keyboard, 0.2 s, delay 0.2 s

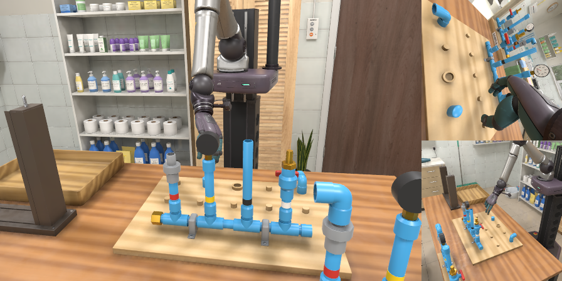R -27 369 837, -30 93 -20, 50 -3 -86, 52, tips 15 13 124, 24 80 125, 7 80 126, -10 40 66, -21 39 60. Base. Camera 1243, -1 35 94, 100 3 0

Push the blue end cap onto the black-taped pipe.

> f12 w6 q1
